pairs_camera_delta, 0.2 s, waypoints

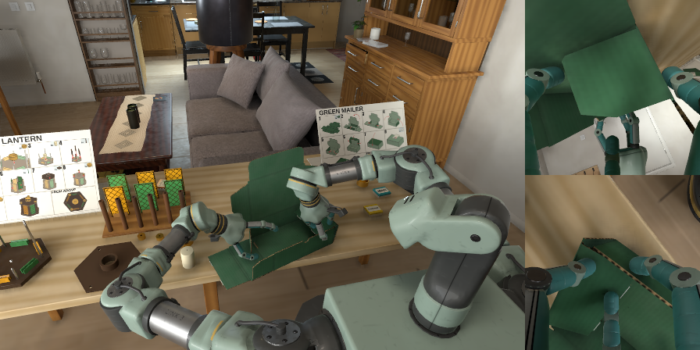R 192 168 1062, 34 64 69, -79 59 -15, 42, tips 0 -29 146, 26 14 147, -26 13 146. L -6 193 1049, 75 31 59, -40 -49 77, 112, tips 0 65 147, 55 -31 146, -55 -32 147. Base. Camera 1605, 1 -83 -56

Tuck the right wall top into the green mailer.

R: position x=+1 y=+9 z=+8 rotation rx=-0.5 ry=+0.0 rz=+0.2 grip=-1 thumb thumb_x=+0 thumb_y=-1 thumb_z=+1 index index_x=-4 index_y=+1 index_z=-1 middle middle_x=+0 middle_y=+3 middle_z=+1 | L: position x=+1 y=+10 z=+6 rotation rx=+1.0 ry=+0.2 rz=-0.1 grip=+17 thumb thumb_x=+0 thumb_y=-4 thumb_z=+0 index index_x=+30 index_y=-2 index_z=-8 middle middle_x=+0 middle_y=+0 middle_z=+0 | base forward=+0 left=+0 turn_left=+0.0
